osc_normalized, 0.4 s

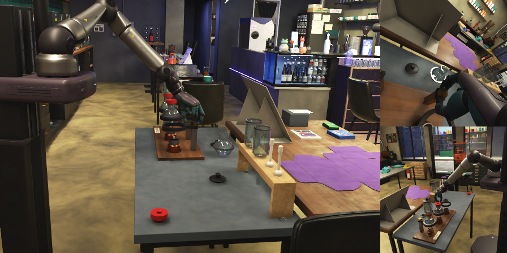R 503 337 153, 1 1 -100, 100 -9 1, 38, tips 16 24 124, 25 75 126, 7 80 127, -10 40 66, -21 40 59. Base. Camera 597 -1230 544, -6 96 -26, 100 7 3

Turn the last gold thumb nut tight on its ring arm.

[0.226, 0.039, 0.001, 0.000, 0.000, 0.000, 0.38, 0.000, 0.000, 0.000, -0.001, -0.012, -0.001, 0.000, -0.006, 0.002, 0.000, 0.000, 0.000, 0.000, 0.000, 0.000, 0.000, -0.002, -0.001]
